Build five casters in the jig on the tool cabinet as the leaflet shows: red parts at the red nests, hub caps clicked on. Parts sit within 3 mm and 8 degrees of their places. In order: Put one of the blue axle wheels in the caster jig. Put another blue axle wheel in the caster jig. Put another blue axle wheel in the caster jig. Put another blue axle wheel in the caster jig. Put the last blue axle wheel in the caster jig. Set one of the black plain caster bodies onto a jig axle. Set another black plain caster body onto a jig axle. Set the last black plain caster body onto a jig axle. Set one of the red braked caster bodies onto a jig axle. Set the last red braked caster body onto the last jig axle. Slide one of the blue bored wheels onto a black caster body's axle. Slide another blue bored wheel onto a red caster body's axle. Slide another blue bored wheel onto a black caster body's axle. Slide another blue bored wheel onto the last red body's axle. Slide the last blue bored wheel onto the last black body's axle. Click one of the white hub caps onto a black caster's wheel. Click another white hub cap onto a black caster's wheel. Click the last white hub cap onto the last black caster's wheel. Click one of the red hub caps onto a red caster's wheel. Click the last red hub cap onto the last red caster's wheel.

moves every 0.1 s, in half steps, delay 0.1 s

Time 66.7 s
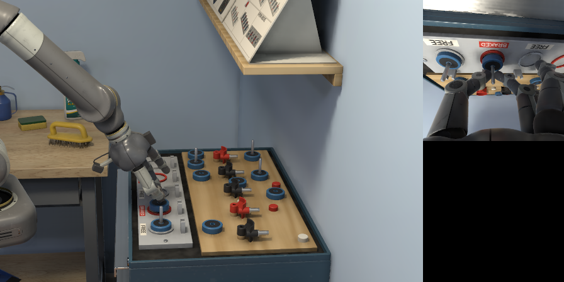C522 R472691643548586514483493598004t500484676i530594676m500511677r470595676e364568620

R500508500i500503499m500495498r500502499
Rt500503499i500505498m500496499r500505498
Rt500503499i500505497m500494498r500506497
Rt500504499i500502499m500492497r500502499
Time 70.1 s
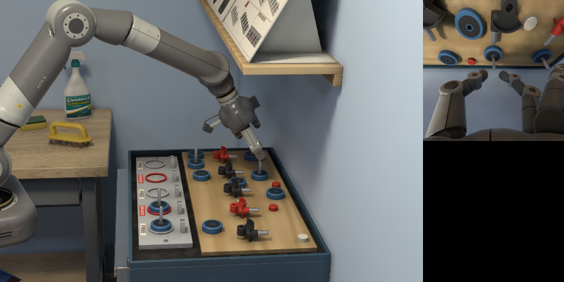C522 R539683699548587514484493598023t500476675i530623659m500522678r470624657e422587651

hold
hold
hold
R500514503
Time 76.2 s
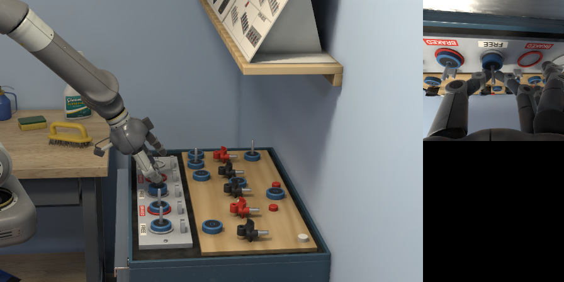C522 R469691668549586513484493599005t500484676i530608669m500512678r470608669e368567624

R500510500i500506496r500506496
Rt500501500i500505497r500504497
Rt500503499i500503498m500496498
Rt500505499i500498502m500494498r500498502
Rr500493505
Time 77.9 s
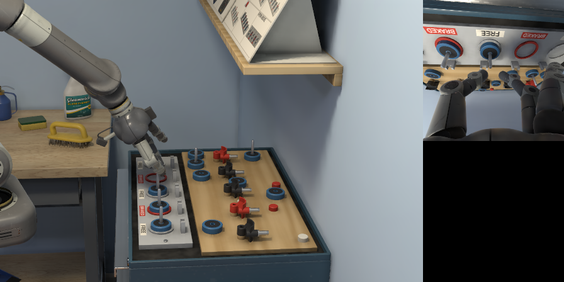C522 R473681672549586514484493599023t500476676i530615665m500522678r470618663e370567624

R568498569
R566496565i500505496
R566496565i500505496r500504496
R566496565i500505496
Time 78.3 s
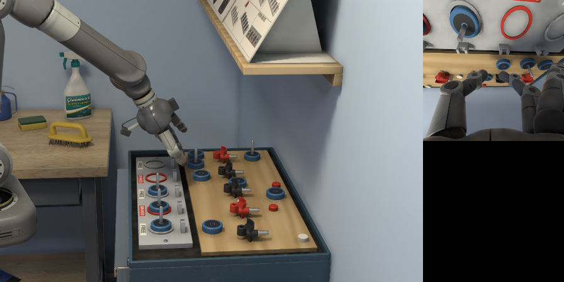C522 R488681687548587513485494599023t500476676i530619662m500522678r470623659e386569635

R566496565i500505495r500503497
R565496566501498498500
R567496568e554526551
R567496568
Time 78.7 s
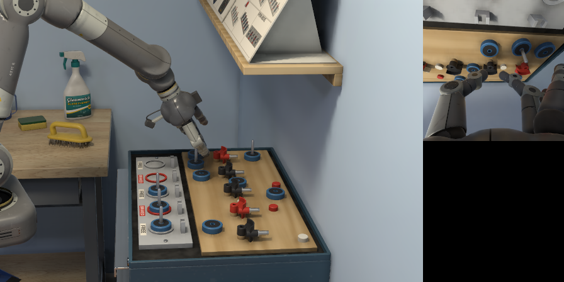C522 R503680702548587513484494599023t500476676i530624658m500522678r470622660e399574645

R565496566r500504496
R566496565
R568496566
R567500568
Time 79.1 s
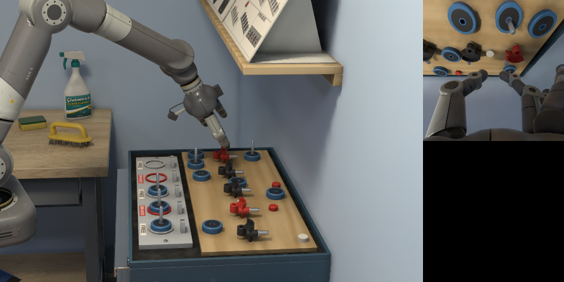C522 R518679717548587513484494599023t500476676i530625657m500522678r470622659e412583656

R565504566r500503498
R560508560
R551512548
R536514535
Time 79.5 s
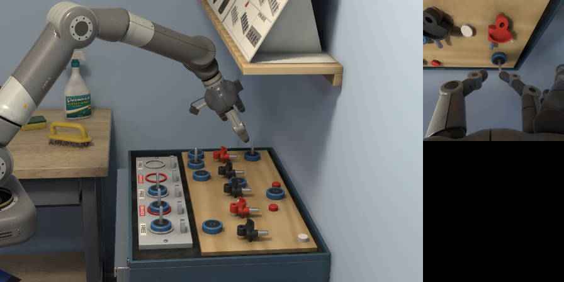C522 R531681731548587513484494599023t500476676i530625657m500522678r470624658e423594665

R522512521
R512506511
R505502504
hold
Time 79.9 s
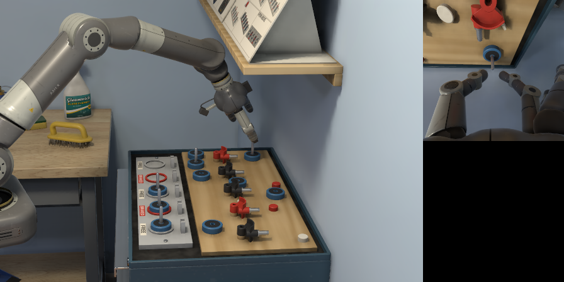C522 R536683736548587513484494599023t500476676i530625657m500522678r470625657e426598668

hold
hold
hold
R503514500
R504528498
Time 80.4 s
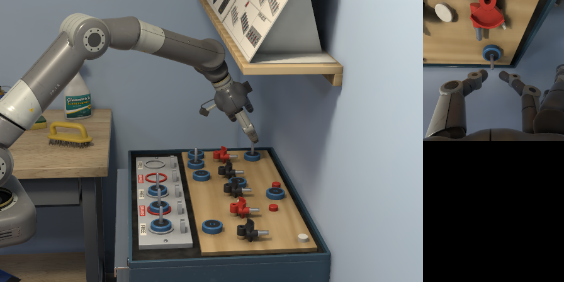C522 R536683736549586514484493598023t500476676i530625657m500522678r470625657e426598668

R502536497
R501534498
R498526499
R500516500
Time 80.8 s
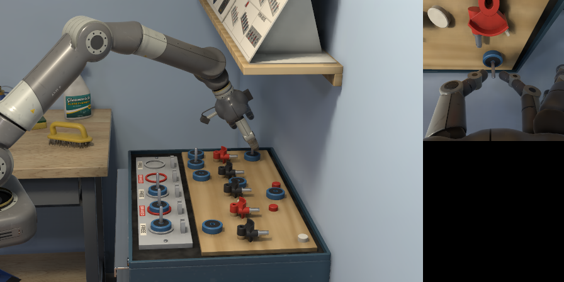C522 R536691735549586514484493598023t500476676i530625657m500522678r470625657e428600669

R500506500
hold
hold
Rt500505500m500496500
hold
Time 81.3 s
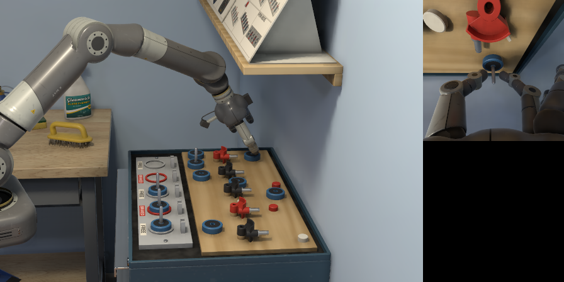C522 R536692735549586514484493598023t500476676i530625657m500522678r470625657e428600669

Rm500496500
Rt500505500m500496500
Rt500505500m500496500
Rm500496500
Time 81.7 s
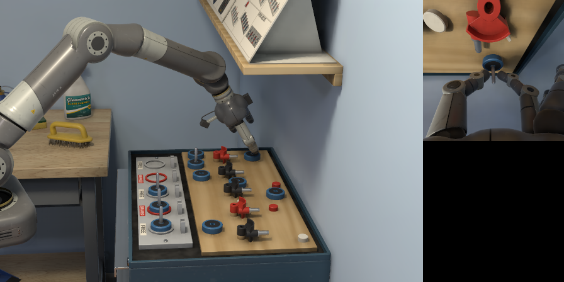C522 R536692735549586514484493598013t500481676i530625657m500517678r470625657e428600669

Rt500502499i500500501m500497499
Rt500508497i500496504m500488495r500495504
Rt500513495i500493506m500481492r500493506
Ri500493506m500482492r500493506
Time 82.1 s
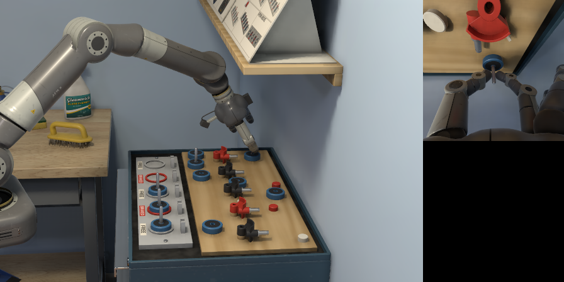C522 R536692735549586514484493598004t500485675i530623658m500512676r470622659e428600669

R500496500i500492506m500484493r500492506
R500488500t500510496i500492506m500485494r500492506
R495478496t500509496i500492506m500486494r500492506
R487468490t500508497i500492505m500487495r500492505
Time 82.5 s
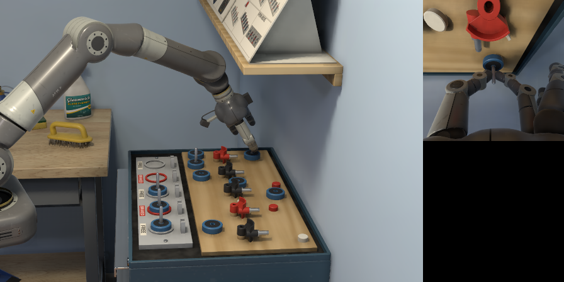C522 R536691735549586514484493598002t500486675i530614666m500512677r470613666e427599669

R473460482i500492505m500488495r500492505
R459454474t500507497i500492505r500492505
R442458467i500492505m500489496r500492505
R427466458i500492504m500490496r500492504
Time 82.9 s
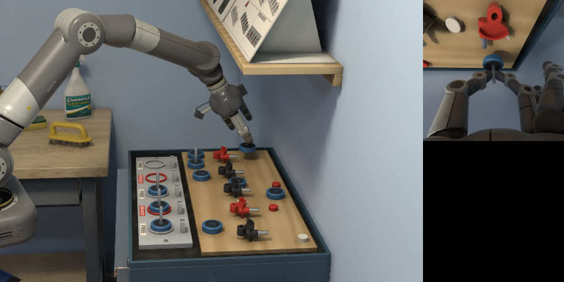C522 R529682731549586514484493598003t500486675i530605672m500512677r470604672e419590663

R419474452t500506497i500495502r500495502
R416478449i500497501r500497501
R414482448t500506498i500496501r500497501
R414482448
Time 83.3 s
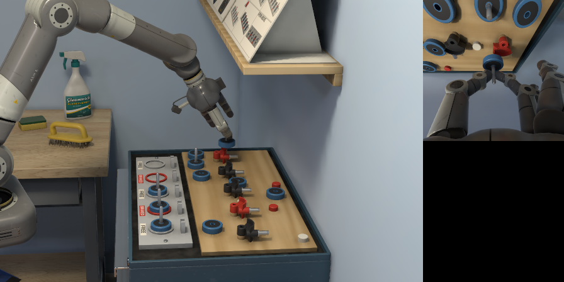C522 R511676720549586514484493598003t500486675i530598675m500512677r470597675e403578652

R412488447
R413496450
R414506448
R414516448m500491497
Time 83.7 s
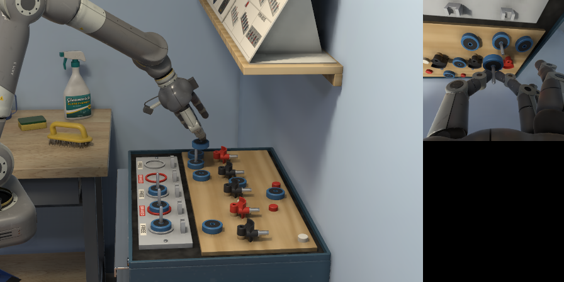C522 R492674709549586515483493598003t500486675i530594676m500512677r470595676e388570640

R414522448
R416522449m500492497
R426526455t500505498
R444534465m500493497
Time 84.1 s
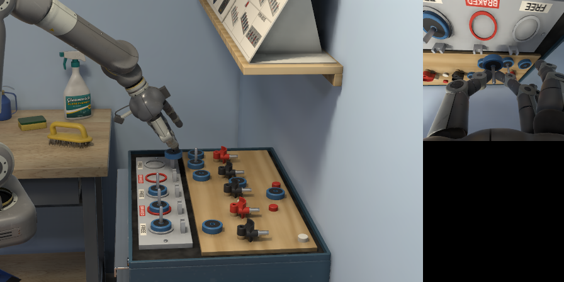C522 R474679697549586515483493598003t500486675i530594676m500512677r470595676e376568630

R463538480
R480532490t500504498
R489524494m500494498
R495514496i500501500
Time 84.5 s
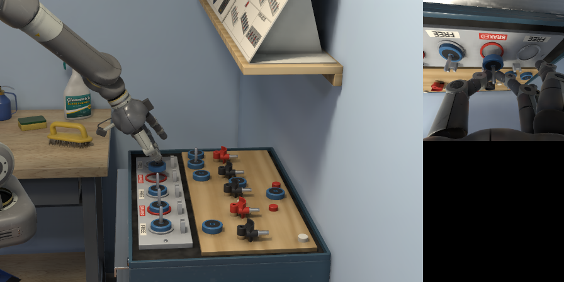C522 R467686693549586514484493598004t500486675i530594676m500512677r470595676e375568629

R498506499
Rt500505498m500492497
hold
hold
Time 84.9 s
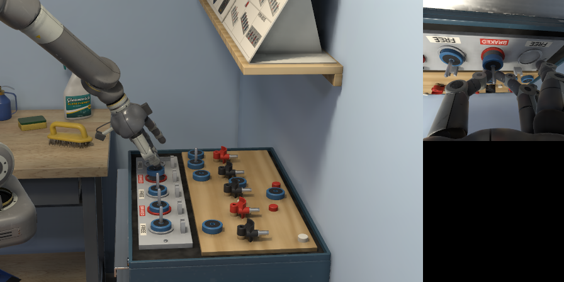C522 R466687692549586514484493598004t500486675i530595676m500512677r470595676e375568629

hold
hold
R502508501
R502516504502500501500
R503518502
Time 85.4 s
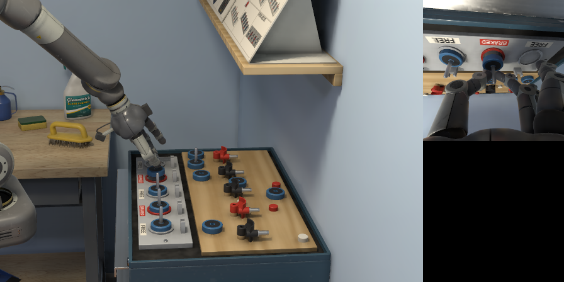C522 R466689693548586514484493598004t500486675i530595676m500512677r470595676e376568630

R500516500
R498512499
R500506500
hold
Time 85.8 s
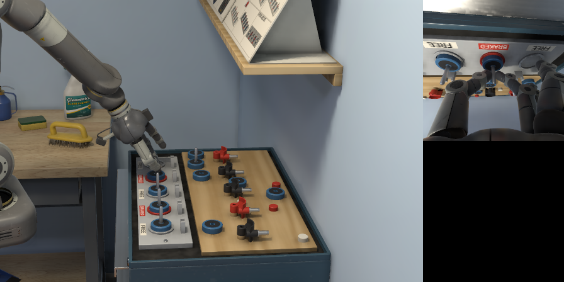C522 R467692693548586514484493598003t500486675i530595676m500512677r470595676e378568632

R500502500
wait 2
R500500500t500504499i500499500m500494498
R500498500t500501499i500499500m500498499
R500496500t500499500i500501500m500501500
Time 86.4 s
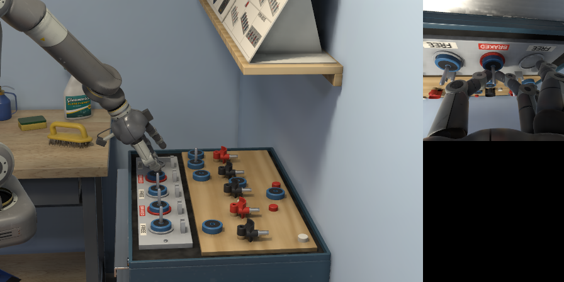C522 R467692693548586515484493598004t500486675i530595676m500512677r470595676e378568632

R500492500t500498500i500501500m500502500
R500480500t500497500m500503500
R502470501t500496500m500504500
R511462508499500502500t500492500i500514492m500507500r500514493
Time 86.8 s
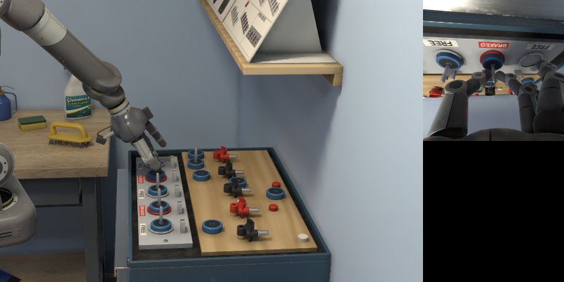C522 R467689693548586515484492598009t500483675i530596676m500515677r470595676e376568630

R524460521499500504500i500517491r500520489
R549472544498500509500i500517490m500505500r500520488
R568486563498500513500i500515489r500515489
R579494572498500516500i500513490r500511491
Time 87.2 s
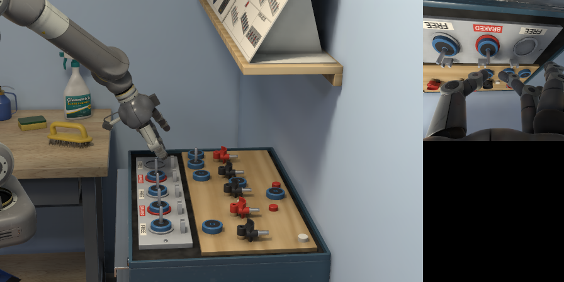C522 R474681700544589514484493598022t500476675i530612667m500521677r470614665e383569636

R577496570499500514500r500508493
R566500559500500510500i500506495
R554506548500500507500
R536508532501500506500r500501499
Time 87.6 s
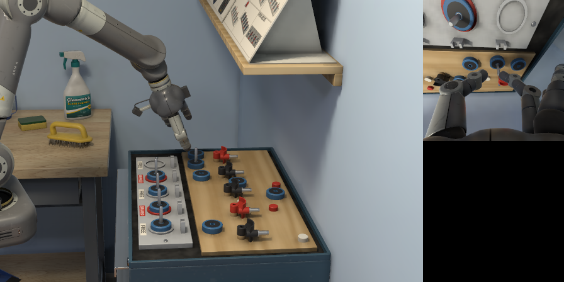C522 R489681714535593512485493599023t500476675i530624658m500522677r470624658e399575649

R521508518
R510502507
hold
hold
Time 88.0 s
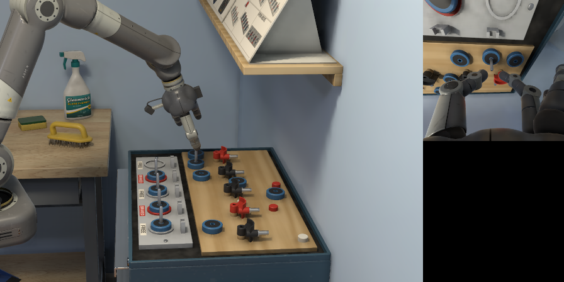C522 R494683718533594512485492599023t500476675i530624657m500522677r470624657e402577652

R500500500500500500500
hold
hold
hold
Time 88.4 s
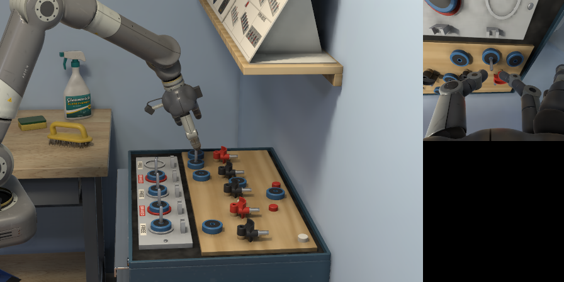C522 R494683718533594512485492599023t500476675i530624657m500522677r470624657e402577652

R500514497
R501528496
R502536497
R501534498
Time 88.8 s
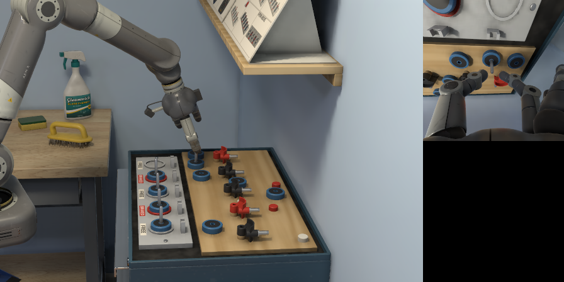C522 R494687718533594512485492599023t500476675i530625657m500522677r470624657e404578653

R501526498
R500514500
R498506499
hold
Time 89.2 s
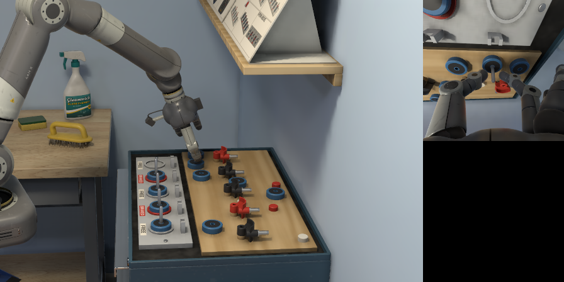C522 R494692718533594512485492599023t500476675i530625657m500522677r470624657e405579654

hold
hold
Rt500507500m500493500
Rt500502500m500497500
Rt500509497i500495504m500486495r500497503
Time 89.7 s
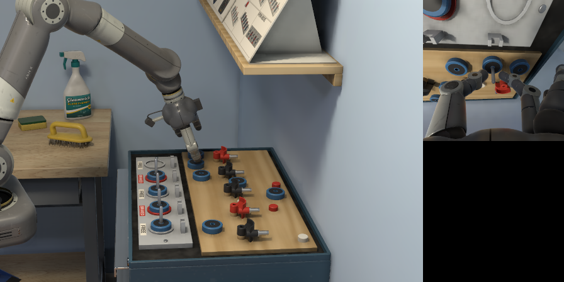C522 R494692717533594512485492599016t500479676i530625657m500518678r470624657e405579654

Rt500504500i500501500m500496500r500501500
Rm500498501
Rm500505503
Rm500502501
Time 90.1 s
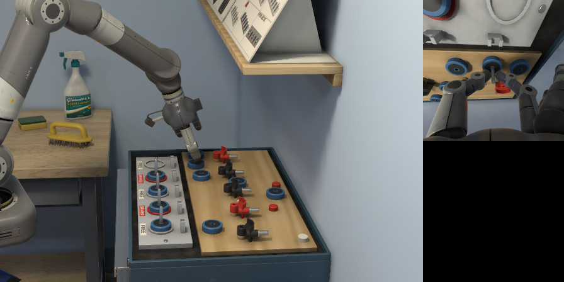C522 R494692717533594512485492599010t500483675i530625657m500516678r470625657e405579654

Rt500508497i500496503m500487495r500497503
Rt500502500i500500501m500497500r500499500
Rt500505498i500499501m500492497r500499501
Rt500511495i500495504m500484492r500496503
Rt500516493i500492506m500477488r500492506
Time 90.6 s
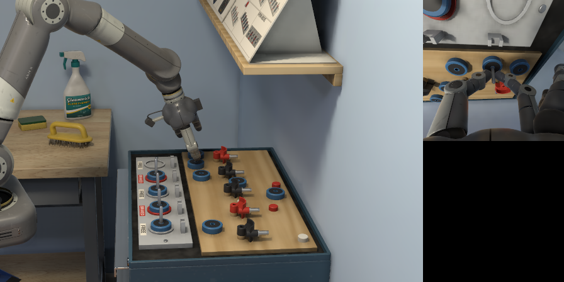C522 R494692717533594512485492599005t500484675i530623658m500512677r470624658e405579654

R500496500t500514494i500492506m500481491r500493506
R500488500t500513495i500492506r500492506
R494480501t500512495i500492505r500492506
R486474499i500492505m500482492r500492506
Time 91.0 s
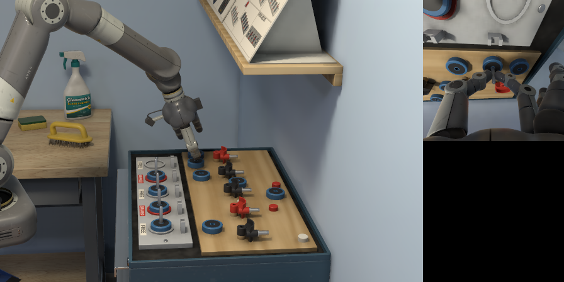C522 R494690718533594512485492599002t500486674i530614665m500511676r470615665e404578653

R473466500t500511495i500492505r500492505
R462458501t500511496i500492505m500483493r500492505
R447460500t500510496i500493504
R432472501i500492504m500484493r500493504
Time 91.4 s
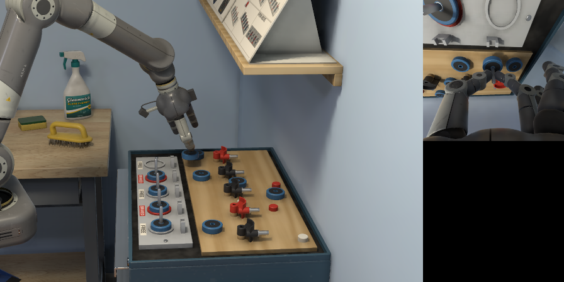C522 R487682718533594512485492599002t500486675i530604671m500511676r470605671e396574648

R420486500i500493504m500485493
R414494501t500509497i500494503m500486494
R427506500m500487494r500497501
R450524500t500508497
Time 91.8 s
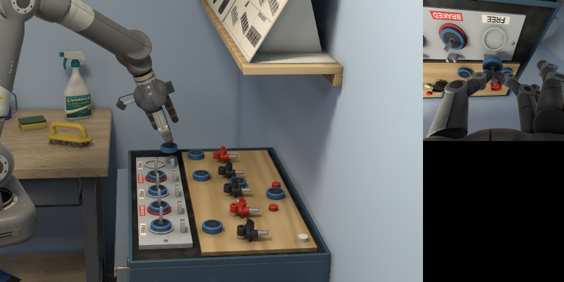C522 R469680718533593513485492599003t500486675i530596675m500511677r470600675e387571643

R473534500m500488495r500498501
R486530502t500507497m500489495r500497501
R493520500m500490496
R496512499
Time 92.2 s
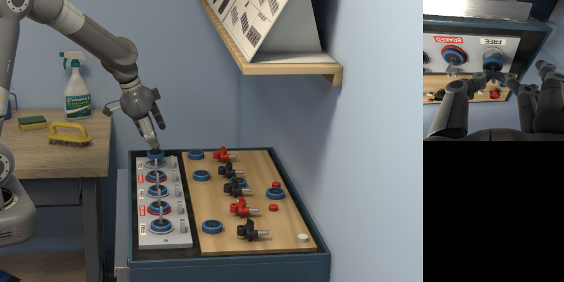C522 R464686718533594512485492599003t500486675i530595676m500512677r470596676e387571644

R498506499t500506497r500499500
Rm500490496
hold
hold
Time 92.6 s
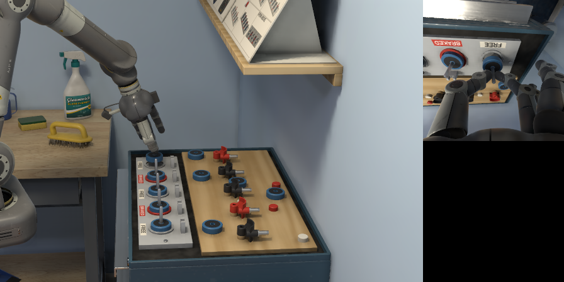C522 R463687718533594512485492599003t500485675i530595676m500512677r470594676e387571644

Rt500508497m500489495
hold
hold
R502508501
R503516500
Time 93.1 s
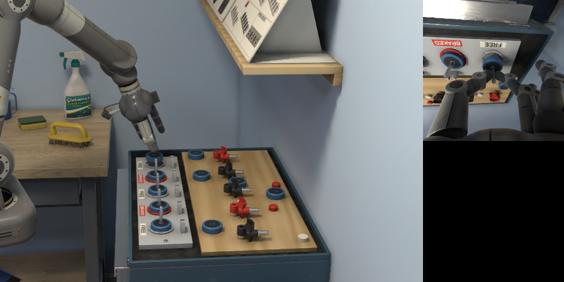C522 R463688718533594512485492599003t500486675i530595676m500512677r470594676e387571644

R503518500
R501516498
R500512500
R500506500
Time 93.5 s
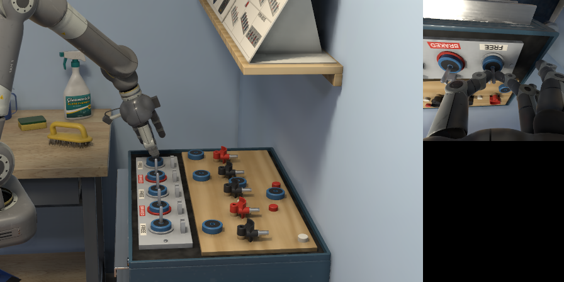C522 R464691718533594512485492599003t500486675i530595676m500512677r470594676e388572646

R500502500
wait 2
Rt500504499m500494498
R500498500t500501500m500499500
R500496500t500498500m500501500
R500492500t500497500m500503500
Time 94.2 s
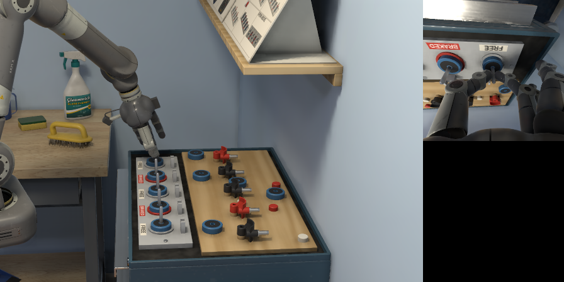C522 R464691718533594512485492599005t500485675i530595676m500513677r470594676e388572646

R500482500t500496499m500504499
R502472497t500491500i500508496m500509500r500509496
R514470488500508500500t500483501i500519490m500517501r500519490
R527474478500518500500t500483501i500520488m500517501r500520489
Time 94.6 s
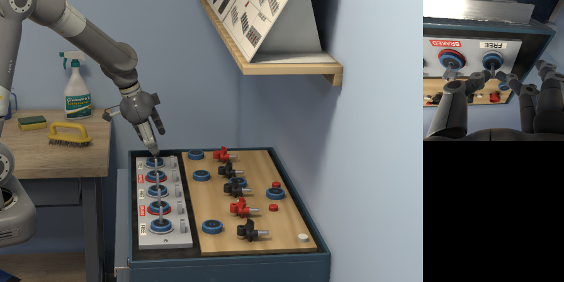C522 R464687717533594512486492599016t500479675i530599674m500519677r470598674e387571644

R540480467500528500500i500518488r500518488
R550484460500532500500i500513490r500513490
R552490457500534500500i500509493r500509492
R552494457500534500500r500506495
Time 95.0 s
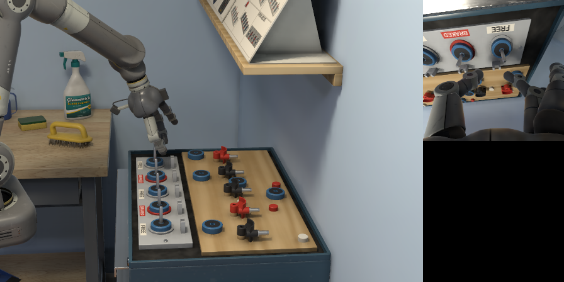C522 R474682709535594505507492599045t500465676i530621660m500533678r470620661e389571644

R552496457500534500500i500502498
R555498456500534500500
R552500457502534501500i500501499
R552500457502534501500i500501499
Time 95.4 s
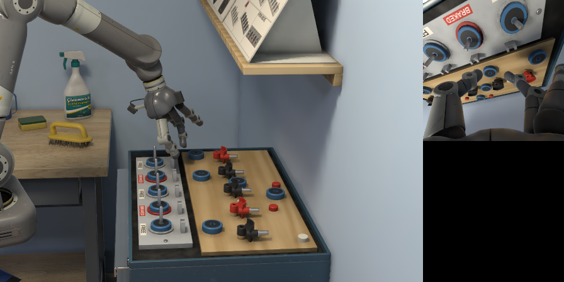C522 R485682700534594497533491594046t500464676i530624658m500533678r470625657e394573646

R552498457501536498500
R552500457501534498500
R552500457500534500500
R554500455500534500500
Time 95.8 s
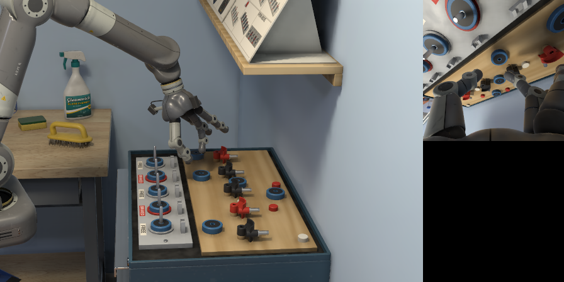C522 R497682690532594489557490582046t500464676i530624657m500533678r470624657e400576650

R552502457500534500500
R552504457500534500500
R554508455500534500500
R551510458501532498500
